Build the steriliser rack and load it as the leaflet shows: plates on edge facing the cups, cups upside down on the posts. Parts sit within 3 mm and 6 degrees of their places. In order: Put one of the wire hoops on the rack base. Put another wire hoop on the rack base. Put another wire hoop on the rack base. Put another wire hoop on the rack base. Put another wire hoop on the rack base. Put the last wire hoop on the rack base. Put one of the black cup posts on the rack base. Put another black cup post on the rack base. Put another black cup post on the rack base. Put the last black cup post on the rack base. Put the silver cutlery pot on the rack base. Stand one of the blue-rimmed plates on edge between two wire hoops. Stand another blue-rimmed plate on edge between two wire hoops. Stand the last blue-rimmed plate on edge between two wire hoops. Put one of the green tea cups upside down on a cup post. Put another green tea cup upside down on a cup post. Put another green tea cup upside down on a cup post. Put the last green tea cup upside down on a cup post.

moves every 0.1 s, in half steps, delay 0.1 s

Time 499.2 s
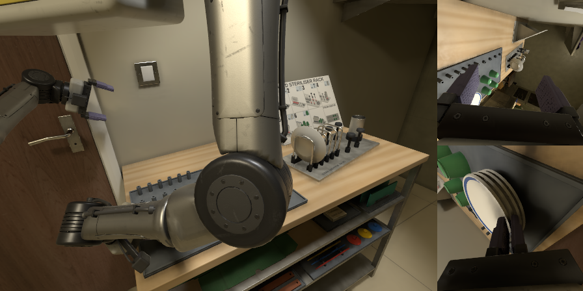C527 R451608342546571553453570446008e503544298 L401545421575545548544411514094e373539319

hold
hold
R500500502500500500500
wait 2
R498484498
R496466498
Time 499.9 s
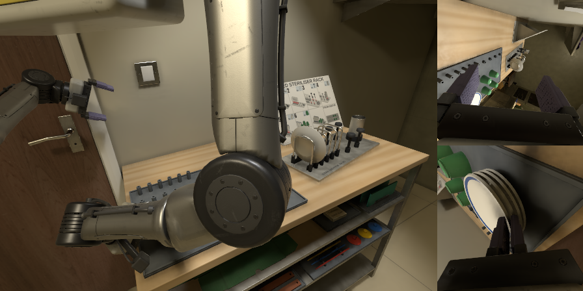C527 R451608343547570554454571447007e503544298 L401545421575545548544411514094e373539319

R496452496
R496446496498500504500
R498442496491500509500e521492488
R500442498483500514500e525492490
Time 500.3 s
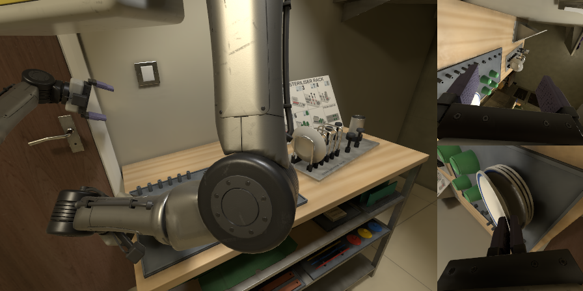C527 R451599342546571553453570446005e505543295 L401545421575545548544411514094e373539319

R500448502478500518500
R500452502478500520500
R502456504478500520500
R507460507476500520500
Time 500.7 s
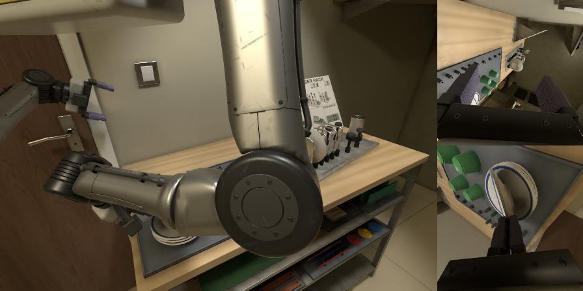C527 R450589342536583542445556437005e510541293 L401545421575545548544411514094e373539319

R509464511476500520500
R511464513476500520500
R526458526480502518500
R542454542483502514500
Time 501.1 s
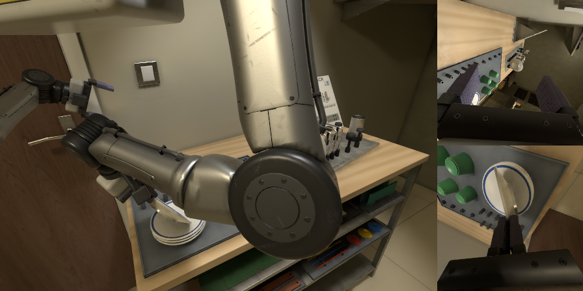C527 R452581344523593527439536429005e513540292 L401545421575545548544411514094e373539319

R561458562489504511500e535510531
R572466573491504509500e542512542
R575470577491506509500e542510546
R577470575491506509500
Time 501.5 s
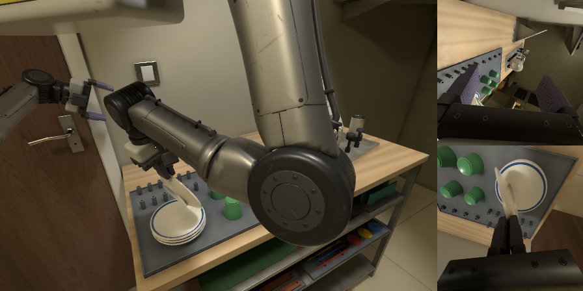C527 R463572355515597517434522428005e520542297 L401545421575545548544411514094e373539319

R577470577493506509500
R577470575493504509500
R579470576491504509500
R580468574491506509500
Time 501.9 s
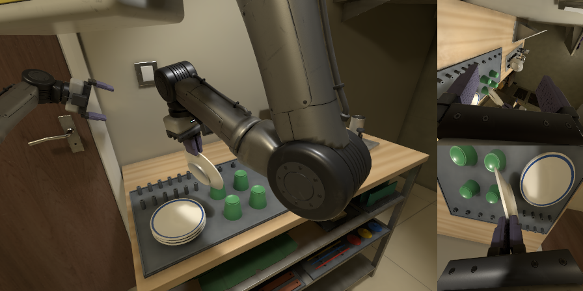C527 R479566370508599510431513429005e528543307 L401545421575545548544411514094e373539319

R584468570491506507500
R584470566493506507500
R587470564493506509500e561484560
R589468562491504509500e579472563
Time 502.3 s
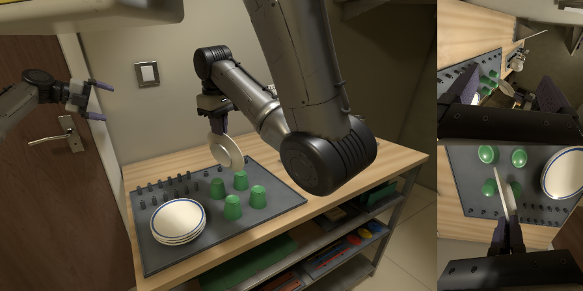C527 R496560385502600504427504431005e535543318 L401545421575545548544411514094e373539319

R591468562491504509500e597456565
R591468562491506509500e605440562
R591468560491506509500e609426558
R591468558491504509500e604416552
